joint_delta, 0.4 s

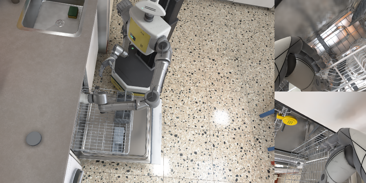R joints -21 9 -50 128 -38 -42 136, 420 4 208, 55 83 -10, 74 -54 -40, 104, tips 9 -10 133, 25 112 135, 6 113 135, -11 113 131. L joints 70 52 -79 79 -54 -5 142, 808 83 362, 53 -40 -74, -60 45 -67, 24, tips 15 -31 134, 25 -71 136, 7 -71 135, -11 -71 131. Torso joints 372. Camera 978 668 1769, -37 -22 -90, -74 66 14

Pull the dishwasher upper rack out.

R501500499502501498499500i500500500m500500500r500500500 L503502496502501497502491t501495500i500506500m500505500r500503500 T499
